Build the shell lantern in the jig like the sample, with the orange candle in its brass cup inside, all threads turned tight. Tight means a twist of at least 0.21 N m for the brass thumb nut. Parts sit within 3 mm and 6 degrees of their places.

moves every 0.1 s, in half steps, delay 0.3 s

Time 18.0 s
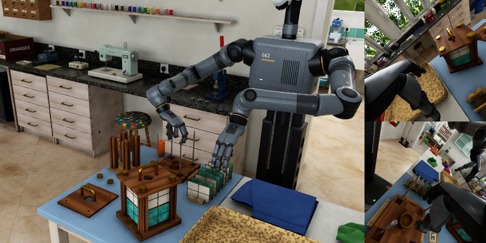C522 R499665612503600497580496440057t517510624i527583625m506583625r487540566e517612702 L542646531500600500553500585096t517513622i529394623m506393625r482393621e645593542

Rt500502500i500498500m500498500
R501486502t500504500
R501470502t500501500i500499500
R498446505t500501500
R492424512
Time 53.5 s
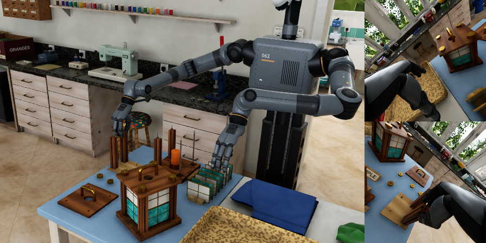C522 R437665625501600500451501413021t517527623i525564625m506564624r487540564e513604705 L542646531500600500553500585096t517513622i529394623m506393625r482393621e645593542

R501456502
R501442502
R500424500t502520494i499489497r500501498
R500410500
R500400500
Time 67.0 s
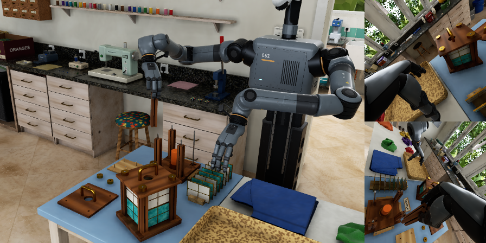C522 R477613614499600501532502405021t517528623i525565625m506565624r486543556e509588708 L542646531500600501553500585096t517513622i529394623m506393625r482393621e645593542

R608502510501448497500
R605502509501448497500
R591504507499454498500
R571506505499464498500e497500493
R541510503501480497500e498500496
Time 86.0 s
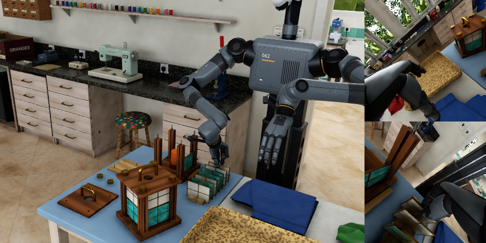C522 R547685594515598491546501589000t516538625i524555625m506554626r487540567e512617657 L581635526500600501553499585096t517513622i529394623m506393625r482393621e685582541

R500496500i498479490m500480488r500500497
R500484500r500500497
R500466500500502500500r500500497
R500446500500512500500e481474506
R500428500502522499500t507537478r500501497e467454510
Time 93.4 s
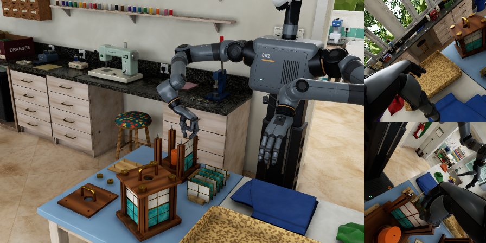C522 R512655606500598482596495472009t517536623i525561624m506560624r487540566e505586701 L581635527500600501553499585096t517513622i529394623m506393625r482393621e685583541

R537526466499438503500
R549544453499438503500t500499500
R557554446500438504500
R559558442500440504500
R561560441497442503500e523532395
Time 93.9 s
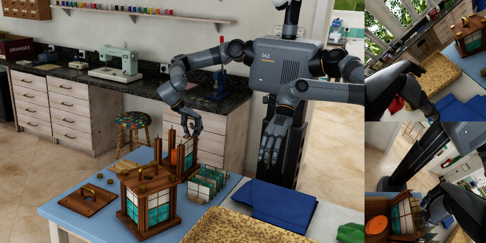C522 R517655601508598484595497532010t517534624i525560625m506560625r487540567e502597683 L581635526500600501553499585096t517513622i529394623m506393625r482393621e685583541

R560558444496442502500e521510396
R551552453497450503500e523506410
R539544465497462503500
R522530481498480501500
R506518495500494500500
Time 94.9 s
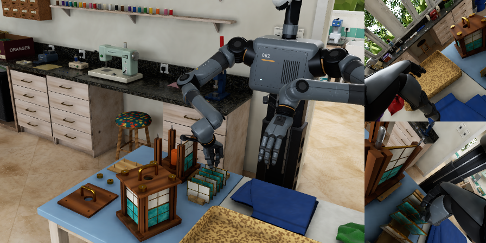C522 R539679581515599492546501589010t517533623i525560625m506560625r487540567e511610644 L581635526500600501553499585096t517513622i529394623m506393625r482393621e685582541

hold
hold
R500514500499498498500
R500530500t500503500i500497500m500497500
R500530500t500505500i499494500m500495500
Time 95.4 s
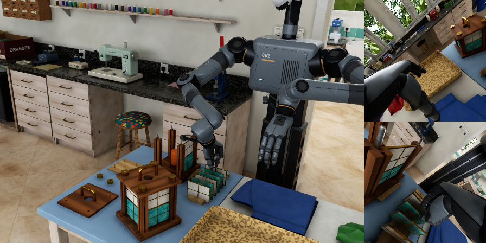C522 R539679581515599492546501589010t517533623i525560625m506560625r487540567e511610645 L581635526500600501553499585096t517513622i529394623m506393625r482393621e685582541

R500522500m500494500
R503512501t500505500i499494500m500494500
Rt500501500i500498500m500498500
Rt502514494i499492496m500494496r500500499
Rt504529486i499485493m500488492r500500497
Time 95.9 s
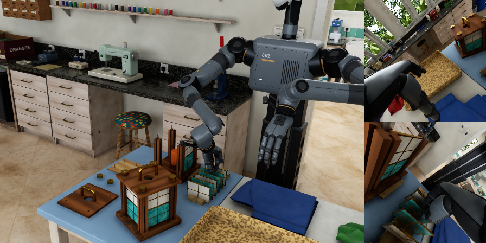C522 R539685580516598492545500589002t517537624i524555625m506555625r487540567e512612644 L581635526500600501553499585096t517513622i529394623m506393625r482393621e685582541

Rt506538478i498480489m500483488
Rt506536480m500483490r500500497
Ri498480490r500500497
Rr500500497
R499496498r500500497
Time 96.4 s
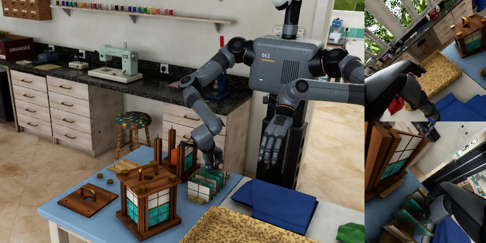C522 R539685581516598491545500589000t516540622i524554624m506553624r487540564e513612644 L581635526500600501553499585096t517513622i529394623m506393625r482393621e685582541

R499484498
R500468500r500500497
R498448501e480474505
R498428501e470454501
R500412500r500501499e465438500
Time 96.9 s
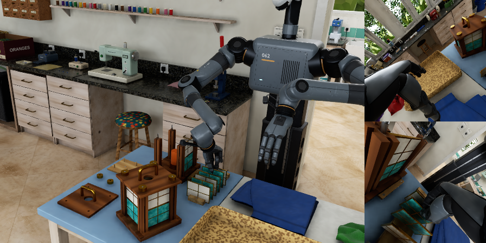C522 R539683580516598491545500589000t516540622i524554624m506553624r487540560e512612644 L581635526500600501553499585096t517513622i529394623m506393625r482393621e685582541

R500400500e467434500
R500394500e471428498
R501394502r500501499e475428498
R494396507501500497500e477426504
R486402517e479430516
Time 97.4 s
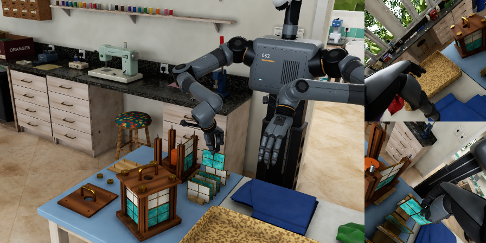C522 R539660580515598491545501589000t517540622i524554624m506553624r487541558e504599645 L581635526500600501553499585096t517513622i529394623m506393625r482393621e685583541

R468422541504500498500e478440539
R453448565
R442476579503498497500
R437494584505498496500
R435500584505498498500
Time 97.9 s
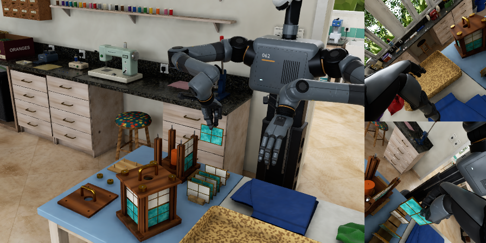C522 R534635587516598492545500589000t517540622i524554624m506553624r487542557e498579649 L581635526500600501553499585096t517513622i529394623m506393625r482393621e685583541

R437502584505498498500
R437500584504498498500
R441500582504496500500
R448502570504498500500
R459506554504498498500
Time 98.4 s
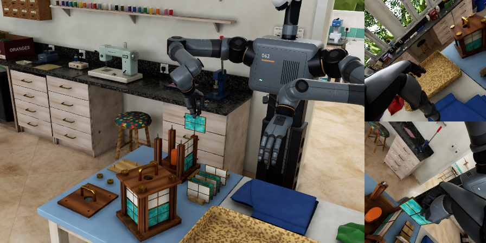C522 R517633610519598495543496590000t517540622i524554624m506553624r487542557e495571672 L581635526500600501553499585096t517513622i529394623m506393625r482393621e685583541

R475510531
R492514510
hold
hold
hold
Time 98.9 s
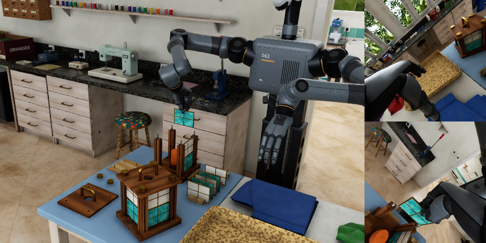C522 R506635625520598498542494591000t517540622i524554624m506553624r487542557e498565685 L581635527500600501553499585096t517513622i529394623m506393625r482393621e685583541

hold
hold
R500500500
hold
hold
R500508500501502502500e499498498
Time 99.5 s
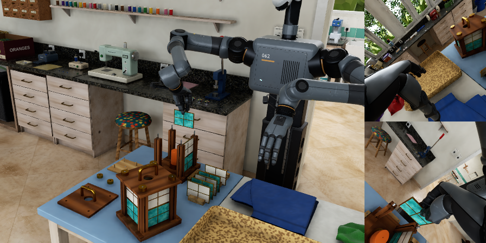C522 R506635625520598498541494591000t517540622i524554624m506553624r487542557e498565685 L581635526500600501553499585096t517513622i529394623m506393625r482393621e685583541

R498518501e498504496
R498526501e498510496
R500528500e498512496
R500520500e498506496
R501512502
R501506502
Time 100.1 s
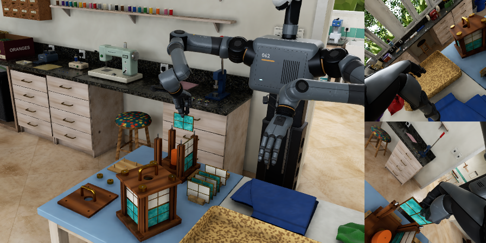C522 R506640625519598498542493590000t517540622i524554624m506553624r487542557e498566684 L581635526500600501553499585096t517513622i529394623m506393625r482393621e685583541

hold
Ri498479490r500501500
hold
hold
R500504500
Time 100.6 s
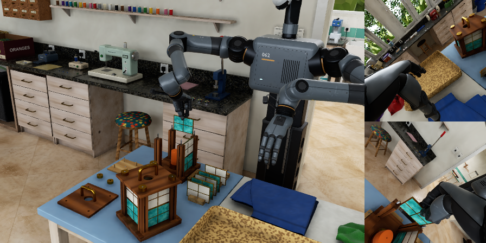C522 R506642625519598498542493590000t517540622i524554624m506553624r487542557e497567684 L581635526500600501553499585096t517513622i529394623m506393625r482393621e685582541

R500508500
R502510499
R502512499
R500510500501502502500
hold
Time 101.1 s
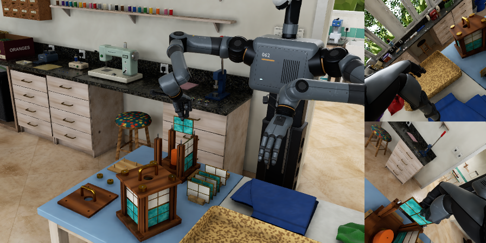C522 R506644625519598498542493590000t516540622i524554625m506553624r486543557e497568684 L581635526500600501553499585096t517513622i529394623m506393625r482393621e685582541

R500500500500500500500
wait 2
R500516500
R500536500
R500560500
R500578500
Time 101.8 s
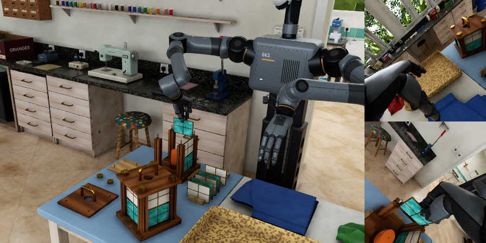C522 R506645625519598498543493590000t516540622i524554625m506553624r486543557e497569683 L581635526500600501553499585096t517513622i529394623m506393625r482393621e685582541

R500586500
R501586502
R501580502e502540479
R500570500e502534479
R500550500
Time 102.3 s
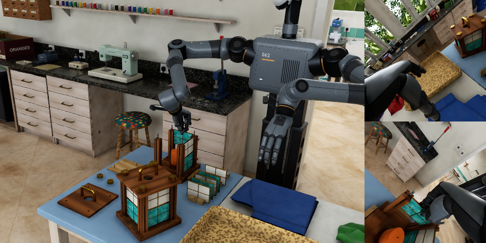C522 R506663625519598499543493590000t516540622i524554625m506553624r486543557e497578680 L581635526500600501553499585096t517513622i529394623m506393625r482393621e685582541

R501530502
R500518500i498478489
R500512500
R500508500
hold
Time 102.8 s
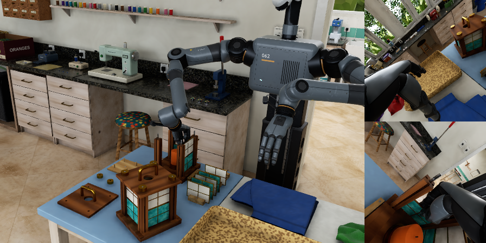C522 R506680625519598498543493590000t516540622i524554625m506553624r486543557e497587676 L581635526500600501553499585096t517513622i529394623m506393625r482393621e685583541

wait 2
R501500502t503519492i499489495m500491495
Rt501500500i500499500m500499500
R500498500t500499500i500501500m500501500
Rt500499500i500502500m500502500
R500500500t500499499i500502499m500502499
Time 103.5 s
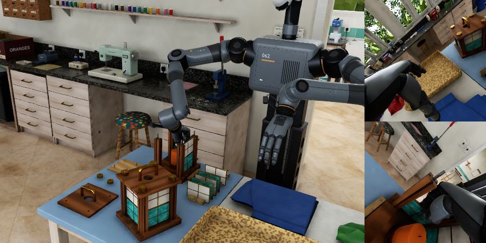C522 R506681625519598498543493590000t516540622i524554625m506553624r486543557e498588675 L581635526500600501553499585096t517513622i529394623m506393625r482393621e685583541

Rt500498500i500503500m500503500
Rt500494500i501507500m500506500r500499504
Ri501505500r500499505
R500486500t500496501r500499505
R500466500r500499505
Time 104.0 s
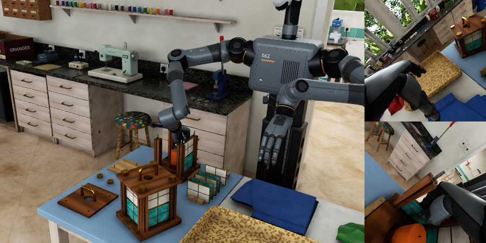C522 R506681625519598498543493590004t517537623i524557624m506556624r486543557e498588675 L581635526500600501553499585096t517513622i529394623m506393625r482393621e685583541

R500440500r500499505
R500418500r500499504
R501408502502498499500
R502406499
R506404493
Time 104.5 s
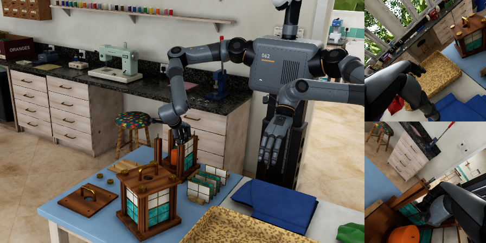C522 R506674625519598498543493590014t516531624i525562624m506561624r487541564e497584677 L581635526500600501553499585096t517513622i529394623m506393625r482393621e685583541

R514408487
R536438464497502499500e496482486
R560474440e493510459
R572492426498502501500e492528440
R573498423496502502500
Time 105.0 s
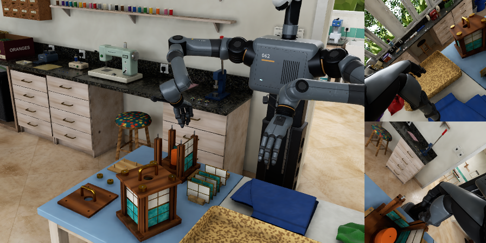C522 R507648624518598499542493590014t516531624i525562624m506562624r487540566e497571682 L581635526500600501553499585096t517513622i529394623m506393625r482393621e685583541

R575502424496502502500
R574502427496502502500
R572508427494502501500
R572518430494502501500
R555548447e518536439
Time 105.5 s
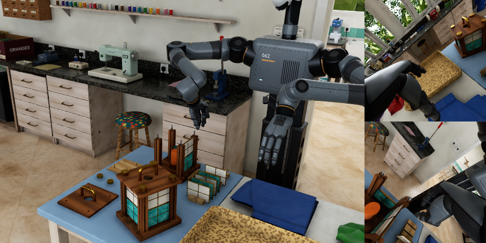C522 R526644605517598496544496590014t516531624i525562624m506562624r487540566e496578667 L581635526500600501553499585096t517513622i529394623m506393625r482393621e685583541

R536578464e520540456
R516596482498500501500e518546476
R503604497e517546490
R499594503e515540495
R499578503e514532496
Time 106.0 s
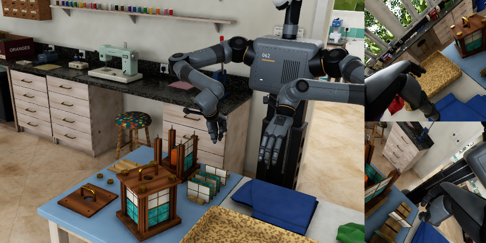C522 R542654588516598493545499589014t516531624i525562624m506562624r487540566e500589649 L581635526500600501553499585096t517513622i529394623m506393625r482393621e685582541

R501552502
R500528500
R500512500
hold
hold
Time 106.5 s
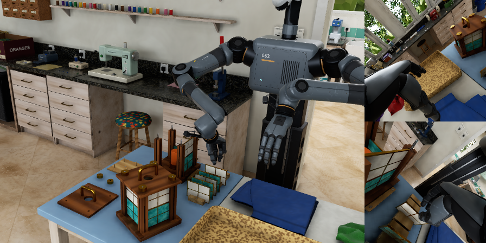C522 R543677587516598493545499589014t516531624i525562624m506562624r487540566e504599646 L581635526500600501553499585096t517513622i529394623m506393625r482393621e685583541

hold
hold
R501508502498500501500
R501518502497502499500
R501524502
R501526502t500504500i500498500m500498500
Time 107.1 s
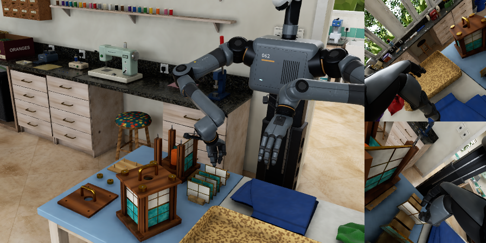C522 R543679587516598492545500589014t516531624i525562624m506562624r487540566e505600646 L581635526500600501553499585096t517513622i529394623m506393625r482393621e685583541

R501520502t500506500i500496500m500496500
R500512500i500496500m500496500
R500506500498500501500t500506500i500495500m500496500
R500502500t500505500i500495500m500496500
Rt500505500i500495500m500496500
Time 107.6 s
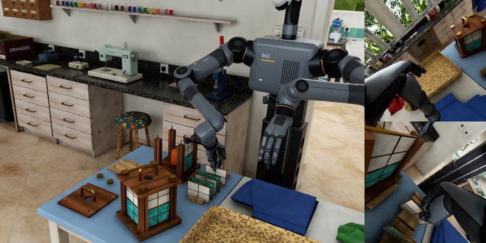C522 R543685588516598491546500589010t517534624i525560625m506560624r487540566e506602646 L581635526500600501553499585096t517513622i529394623m506393625r482393621e685583541

Rt500500499i500500499m500495500
Rt501510496i500496498m500497498
Rt503525489i499489495m500491494r500500498
Rt506538480i499482492m500486490r500500497
Rt507539478i498480491m500483490
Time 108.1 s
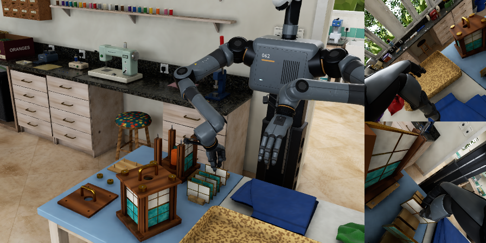C522 R543685588516598490546501589001t516538624i524556625m506555625r487540566e506603646 L581635526500600501553499585096t517513622i529394623m506393625r482393621e685583541

R500496500t507537479r500500497
R500484500r500500497
R500468500
R500450500r500500497
R500432500
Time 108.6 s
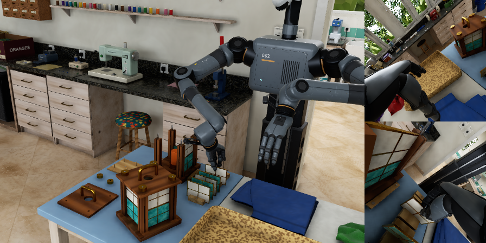C522 R543685588516598491546501589000t516541623i524555624m506555624r487540563e506603646 L581635526500600501553499585096t517513622i529394623m506393625r482393621e685583541

R500414500
R503402501r500501498e481452506
R501396502
R500396500
R497398503i498479490r500501498
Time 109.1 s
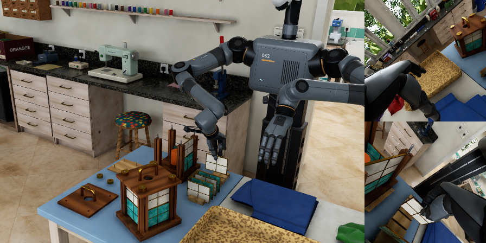C522 R543669587516598490546502589000t516542623i524555624m506555624r487540559e502596648 L581635526500600501553499585096t517513622i529394623m506393625r482393621e685583541

R488402512
R468422532504498498500
R449444552
R433472566505498498500e488460569
R428492573505498498500e493460571
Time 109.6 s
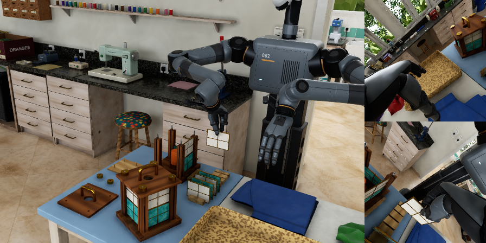C522 R542641589515598490546502589000t516541623i524555624m506555624r487542557e498583652 L581635526500600501553499585096t517513622i529394623m506393625r482393621e685583541

R427500575505498498500
R428502573
R428500573504496498500
R429500572505496498500
R440502560
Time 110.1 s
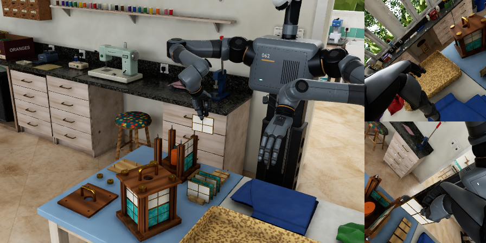C522 R524633607518598494544498590000t516541623i524555624m506555624r486542556e495572671 L581635527500600501553499585096t517513622i529394623m506393625r482393621e685583541

R453506548503498501500
R475512527
R493514508
hold
hold
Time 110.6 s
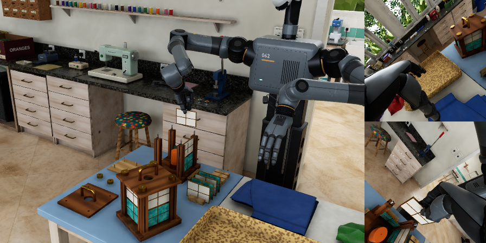C522 R507634625519598497542495591000t516541623i524555624m506555624r486542556e498565686 L581635527500600501553499585096t517513622i529394623m506393625r482393621e685583541

R500500500
hold
hold
hold
R501508497503504501500
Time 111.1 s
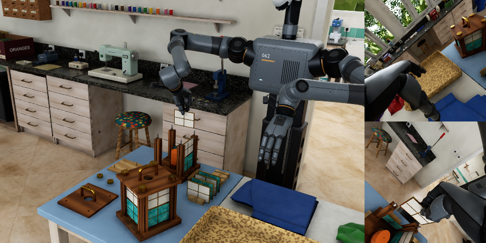C522 R506636626519598497542494591000t516541623i524555624m506555624r486542556e498565686 L581635526500600501553499585096t517513622i529394623m506393625r482393621e685583541

R498518496503506503500
R498524496502504504500
R497526499
R501522502
R501514502
R500506500
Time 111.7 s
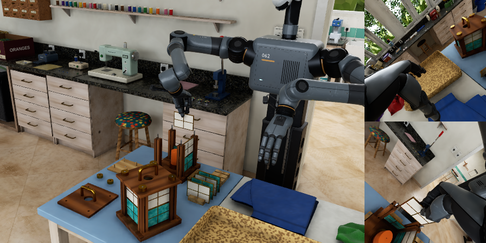C522 R505639625517598498544494589000t516541623i524555624m506555624r486542556e498567685 L581635526500600501553499585096t517513622i529394623m506393625r482393621e685583541

hold
hold
hold
R501504502
R501508502
R500510500
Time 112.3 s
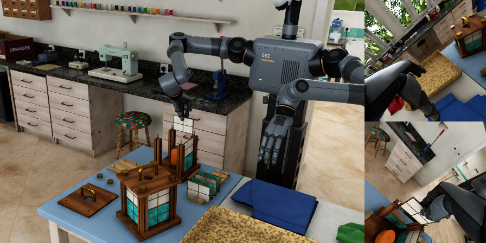C522 R505643625517599498545494589000t516541623i524555624m506555624r486542556e497569684 L581635526500600501553499585096t517513622i529394623m506393625r482393621e685583541

R500512500
R500510500t508536480m500482490r500501500
hold
R503502501
R503500501
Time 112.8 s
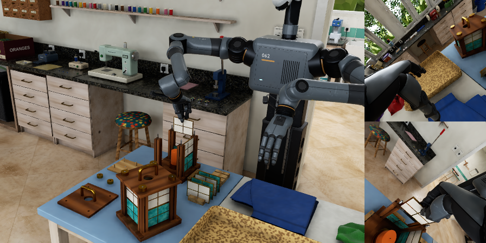C522 R505646625517599498545494589000t516541623i524555624m506555624r486542556e497570684 L581635526500600501553499585096t517513622i529394623m506393625r482393621e685583541

hold
hold
R500516500
R500536500
R500556500
R498566501501500502500e498528486
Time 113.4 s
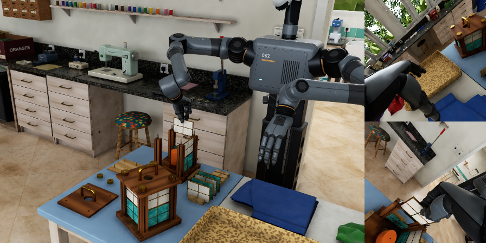C522 R505646625517599498545494589000t516541623i524555624m506554624r486543556e497570684 L581635526500600501553499585096t517513622i529394623m506393625r482393621e685583541

R500554500
R499534498
R500520500
R501512502
R501506502
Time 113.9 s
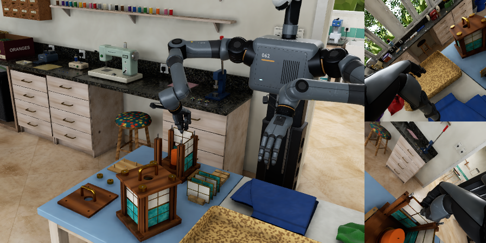C522 R505660625517599499545494589000t516541623i524555624m506554624r486543556e497577681 L581635526500600501553499585096t517513622i529394623m506393625r482393621e685582541

R500502500
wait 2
Rt504520492i499489495m500491495
R500500500t499500500i500499500m500499500
Rt500499500i500501500m500501500
R500500500t500499500i500502500m500502500
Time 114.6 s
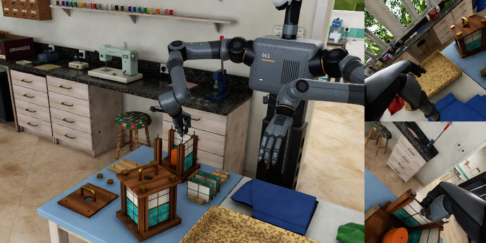C522 R505663625516599499545494589000t516541623i524555624m506554624r486543556e497579680 L581635526500600501553499585096t517513622i529394623m506393625r482393621e685582541

Rt500499500i500502500m500502500
Rt500498500i500503500m500503500
Rt500493500i501506500m500506500r500498504
R500498500t501493500r500497506
R500484500t501495500i500502500m500503500r500498507
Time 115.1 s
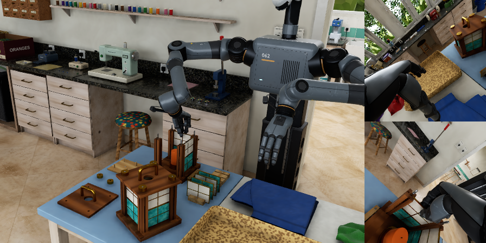C522 R505663625516599499545494589003t516538624i524558625m506557624r486543556e497578680 L581635526500600501553499585096t517513622i529394623m506393625r482393621e685583541

R502466499r500499506
R504444494i500499500r500500504
R512430483r500500503
R528448454497500499500
R545480425
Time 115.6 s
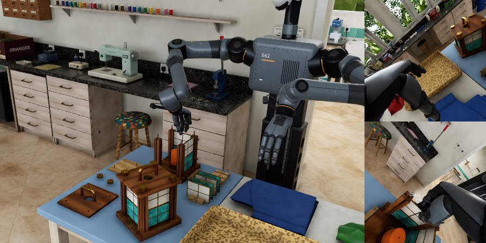C522 R506658625516599499545494589014t517532624i525562625m506562624r487540564e497577681 L581635526500600501553499585096t517513622i529394623m506393625r482393621e685582541

R551498409497500499500e495534426
R554502405496500500500e499532421
R554500407
R553500410496502502500
R553502410495502502500
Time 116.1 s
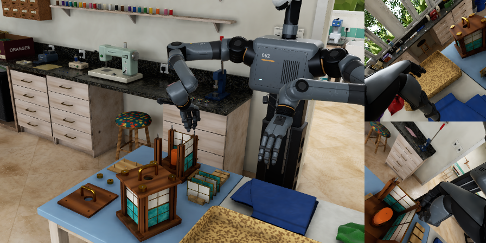C522 R515649607516599496544496590014t517532624i525562625m506562624r487540566e496578671 L581635526500600501553499585096t517513622i529394623m506393625r482393621e685583541

R552506411
R547528419496500500500
R539554432
R526578455496500500500
R511596482e524536476
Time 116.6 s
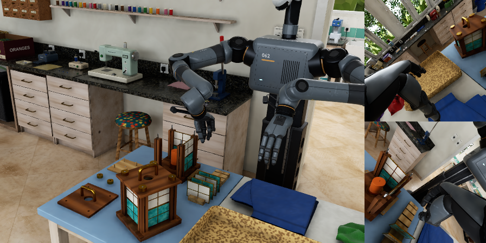C522 R530650582515599494545499589014t517532624i525562625m506562624r487540566e500587648 L581635526500600501553499585096t517513622i529394623m506393625r482393621e685583541

R501594497
R499578503
R499554503
R498530501
R500512500
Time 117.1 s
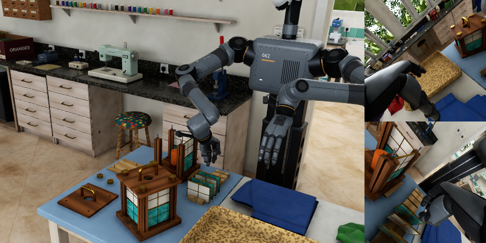C522 R535673574516598492545500589014t517532624i525562625m506562624r487540566e508598636 L581635526500600501553499585096t517513622i529394623m506393625r482393621e685583541

hold
hold
hold
hold
R502514499
R504530498t500503500i500497500m500498500
